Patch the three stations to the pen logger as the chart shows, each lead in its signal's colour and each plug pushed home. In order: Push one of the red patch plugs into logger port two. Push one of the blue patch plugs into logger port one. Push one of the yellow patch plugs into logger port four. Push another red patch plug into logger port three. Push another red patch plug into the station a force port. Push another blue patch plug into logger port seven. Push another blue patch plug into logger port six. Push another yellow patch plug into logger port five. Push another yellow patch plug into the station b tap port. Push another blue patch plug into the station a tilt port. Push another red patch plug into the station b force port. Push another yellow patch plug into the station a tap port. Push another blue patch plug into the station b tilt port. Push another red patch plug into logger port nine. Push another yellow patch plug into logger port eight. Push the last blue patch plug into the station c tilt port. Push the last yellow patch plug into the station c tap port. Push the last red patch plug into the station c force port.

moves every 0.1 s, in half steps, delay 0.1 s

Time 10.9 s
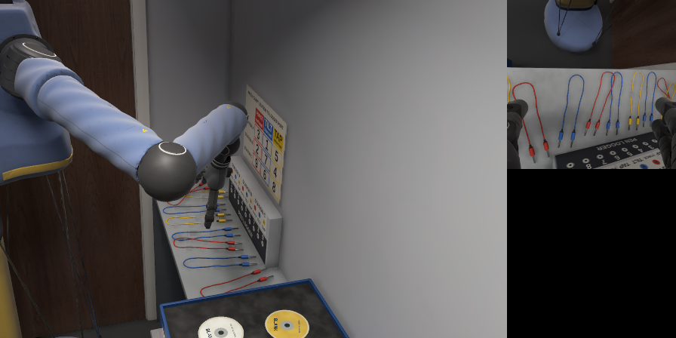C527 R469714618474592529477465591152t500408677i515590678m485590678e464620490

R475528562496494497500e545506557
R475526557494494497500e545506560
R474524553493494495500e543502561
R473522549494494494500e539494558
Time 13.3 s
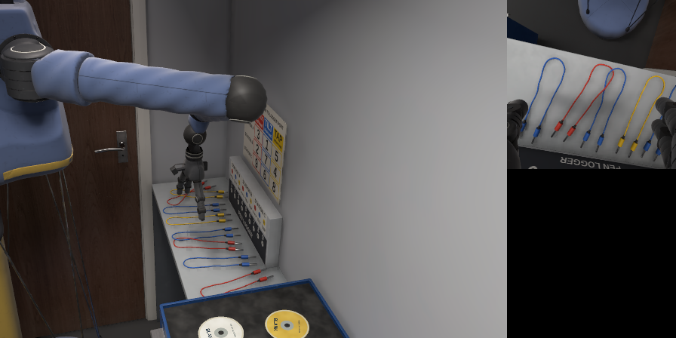C527 R457735650497600502454497589152t500408677i515590678m485590678e497603559

R498500501e503492510
R498500501498500497500
R498498501
R499496503
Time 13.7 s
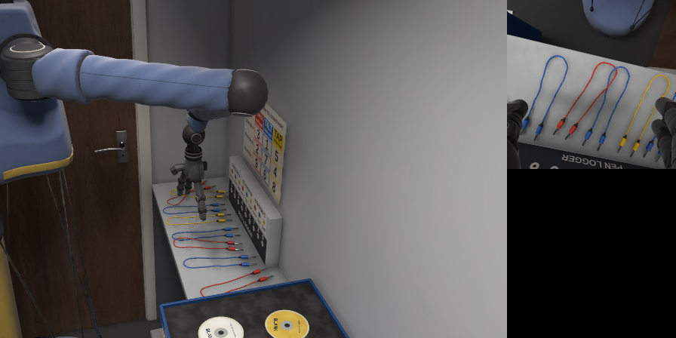C527 R457736650500600500454500589152t500408677i515590678m485590678e497601562

hold
hold
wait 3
R494496501
R494494501
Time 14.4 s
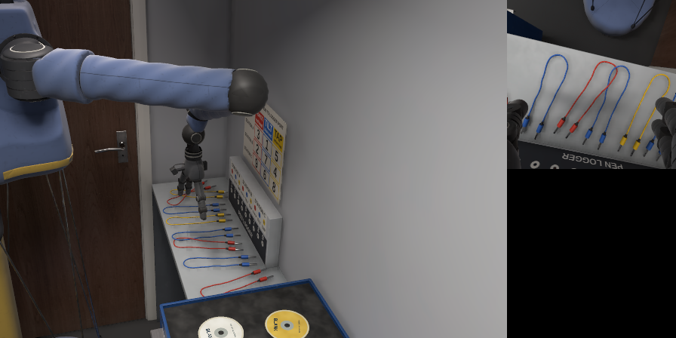C527 R458736650500600500454500589152t500408677i515590678m485590678e497601562

hold
hold
hold
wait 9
R497500524499498498500t500508500i500492500m500492500
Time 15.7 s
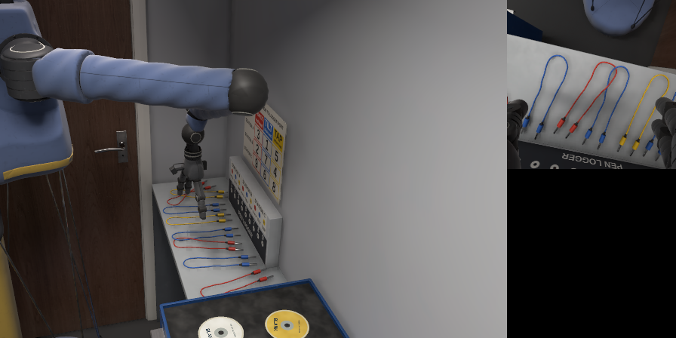C527 R457735650500600500454500589152t500408677i515590678m485590678e497601562

R496504550499496498500t500512500i500488500m500488500e507504553
R496512575499492498500t500511500i500489500m500489500e507508574
R497518593501488497500t500509499i500490499m500490499e506516586
R496524605503486496500t500507500i500489500m500489500e500522596
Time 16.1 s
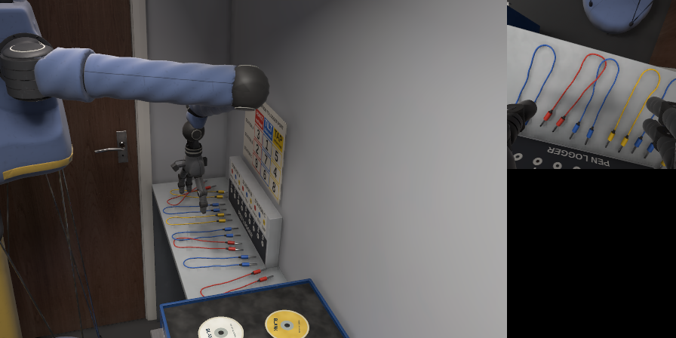C527 R457739668501600500447501585129t500423677i515574678m485574678e498603579

R497528609503484496500t500506500i500489500m500489500e496526600
R497526611503482496500t500506500i500489500m500489500e492526601
R496528612503482498500t500507500i500489500m500489500e486526599
R496528612503484498500t500507500i500489500m500489500e484522596
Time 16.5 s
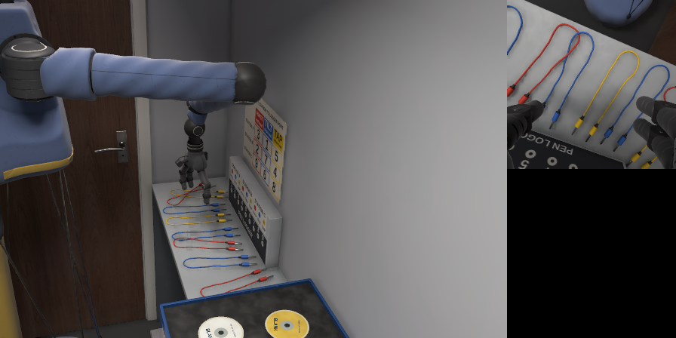C527 R457745690502600501438501578110t500430677i515562678m485562678e497608603

R497528614504484495500t500508500i500489500m500489500
R496530612504482495500t500509500i500488500m500488500
R497526611504482495500t500509500i500488496m500488496
R497528611503484498500t500509499i500488490m500488490e467524589
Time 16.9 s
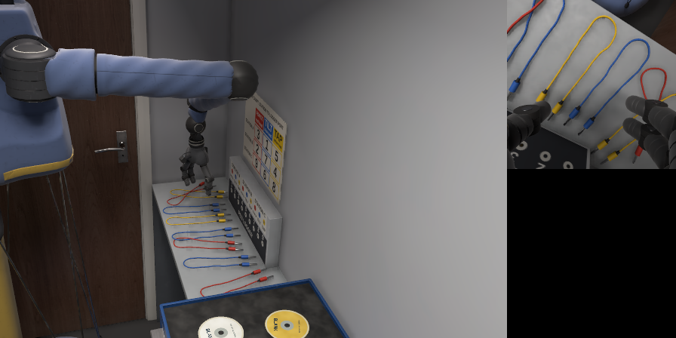C527 R456753718504600503427501568081t500442677i515545676m485545676e491614624

R498528613505484497500t500509499i500487483m500487483e464522588
R497530611504484495500t500509500i500489486m500489486e461526586
R497532609504482495500t500512492i500490492m500490492e456530586
R499526610504482495500t500512488i500490498m500490498e452526583
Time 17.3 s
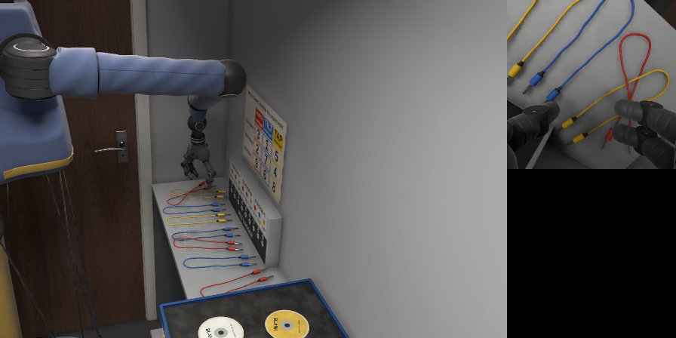C527 R456760743505600506419501558053t500455672i515531661m485531661e482619645

R497526607505484497500t500512484i500488499m500488499e451528580
R498522599505486497500t500511489i500495500m500495500e449526576
R499516590503488498500t500509494i500495500m500495500e449524569
R499510569503494498500t500507498e458520553
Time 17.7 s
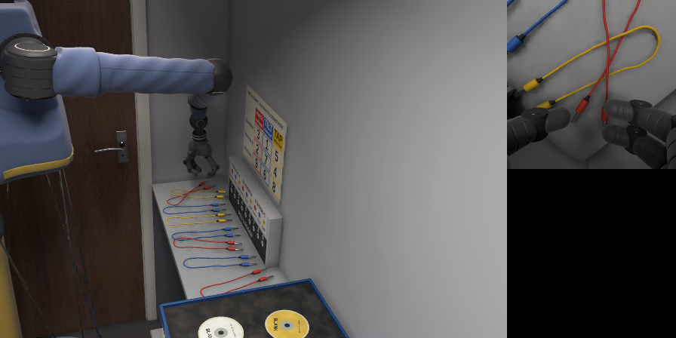C527 R456765762504600507414500551033t500468659i515523660m485523660e470623663

R499506548503498496500t500505500
R499498523t500505501
R498498505t500503499i500499499m500499499
Rt500505498i500496498m500496498
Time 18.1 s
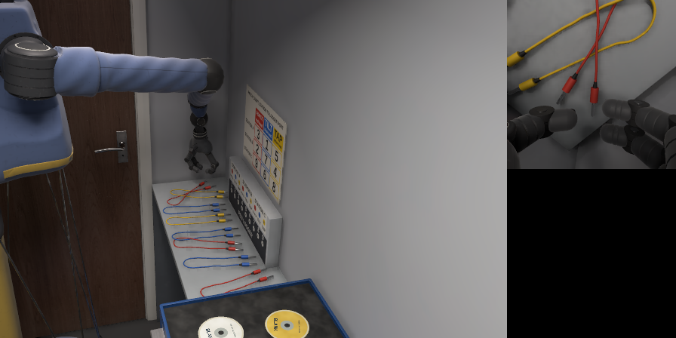C527 R456766769506600508413501550024t500474659i515521660m485521660e466625668

Rt500501500i500499500m500499500
Rt500504499i500498499m500498499
Rt500502501i500502501m500502501
R497498499
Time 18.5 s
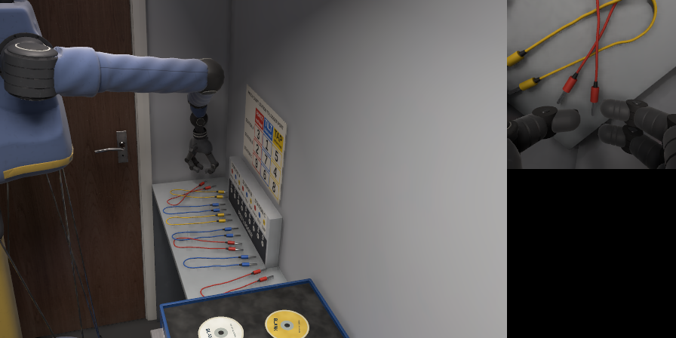C527 R456766769506599509413501550019t500478658i515519659m485519659e466625668

hold
hold
R496518500498488501500t500498500i500503500m500503500
R494538501496476505500
R492552502496474505500t500498500
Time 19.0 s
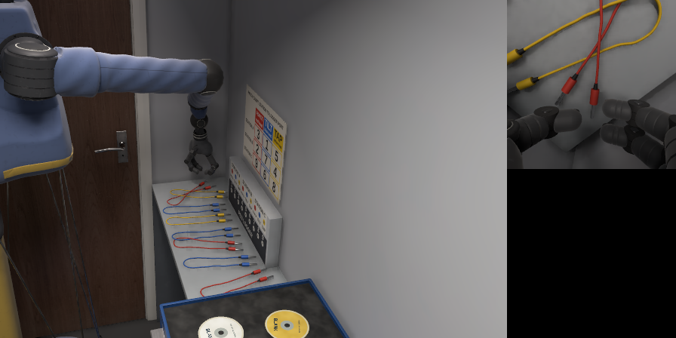C527 R456770769503600508409500542023t500477658i515522660m485522660e464627669

R492556502497476502500
R492550502497484499500
R496536500
R499526498
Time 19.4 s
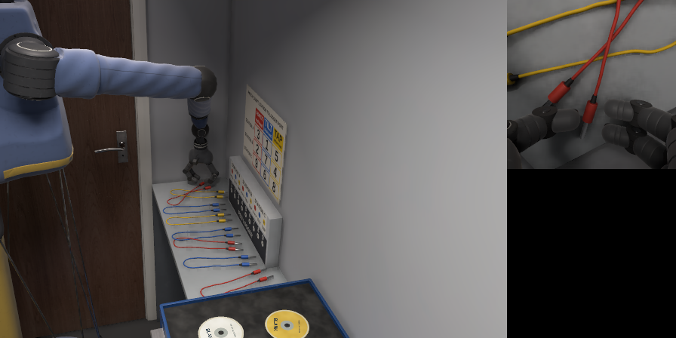C527 R455782769502600505405500531025t500476658i515523660m485523660e459634673

R499518498
R497508499
hold
hold
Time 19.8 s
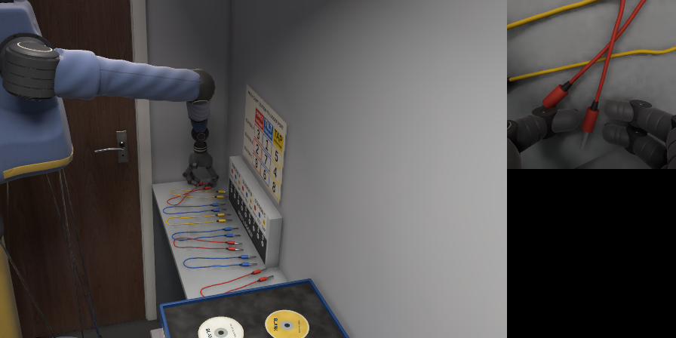C527 R455784769502600506405500531024t500476658i515522659m485523660e458636673

Rt500505500i500497501m500496500
Rt500506500i500496501m500495500
Rm500495500
Rt500503500i500496501m500495500
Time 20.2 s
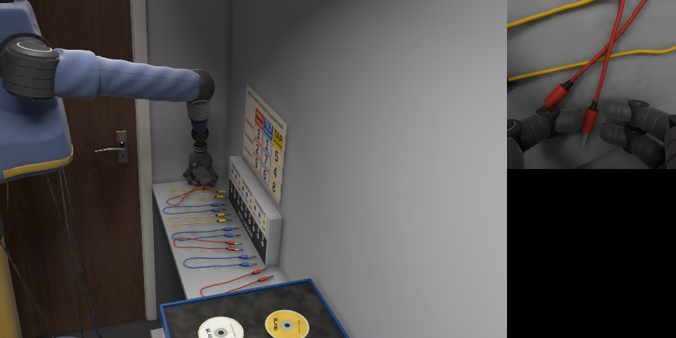C527 R455784769502600506405500531015t500481658i515518659m485518660e458636673

Rt500503500i500496501m500495500
R499494498m500495500
R499490498t500503500i500500501m500495500e499494503
R497490499t500498500i500502500m500495500e497494506
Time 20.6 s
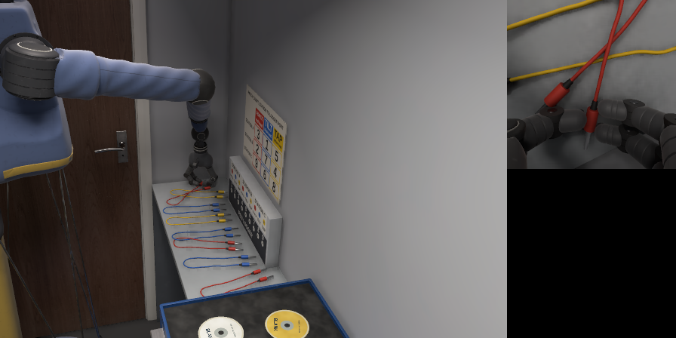C527 R455783769502600506405500531009t500483659i515516660m485514660e459635673

Rt500501499i500499499m500499499
Rt500504497i500496498m500498498
Rt500508496i500492498m500496497
Rt500508496i500493498m500494497
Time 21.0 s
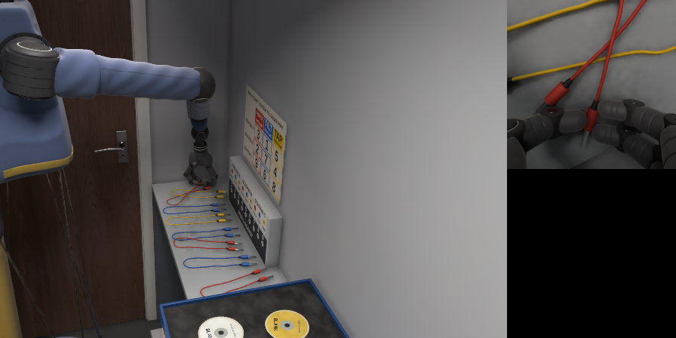C527 R455783769502600506405500531007t500484658i515514660m485512660e459635673

Rm500493496
Rt500505497i500496498m500495497
R497494499
R500472496m500495498
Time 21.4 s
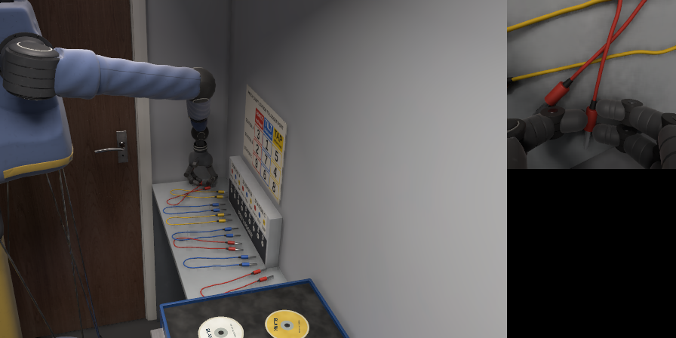C527 R454782769502600506405500531007t500484658i515514660m485512660e459635673

R502448492498500501500
R504432491t500506497
R504428486497502502500i500495497m500494497
R506424478497504502500t500507496i500494497m500493497e525450484
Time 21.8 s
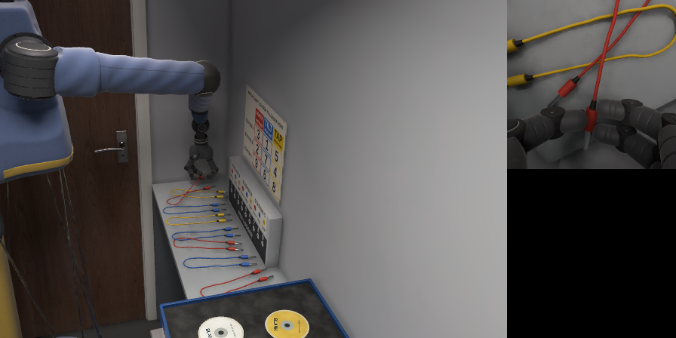C527 R456767766501600505405500532007t500484658i515514660m485512660e464625670

R509426467497510502500t500508496e531452474
R522446440497524502500i500493497e543466446
R533472411497538502500m500492496e554492424
R541498393497550504500e558512406
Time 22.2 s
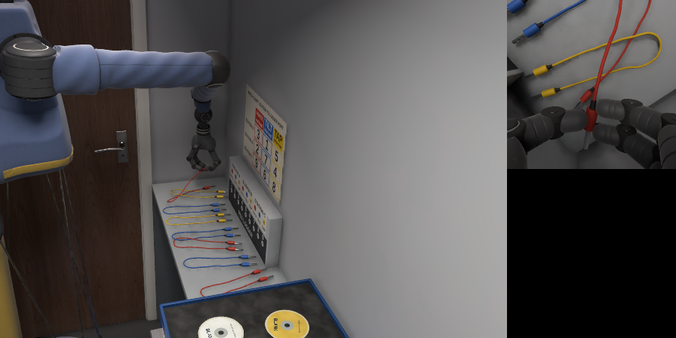C527 R462758751502600503414500552006t500484659i515514660m485512660e475617657

R542518385497554504500e553528402
R543526383498556501500e549532398
R539528385498554501500e543534396
R538522395498550501500e535528403
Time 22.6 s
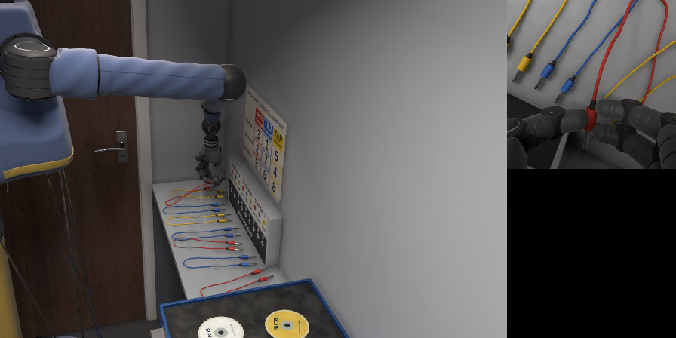C527 R471763728501600502439499579006t500484659i515514660m485512660e487622634

R533518406498542501500e527522417
R525512425498526501500
R519504448498512501500
R512500475498506501500t500507496i500494496m500494497
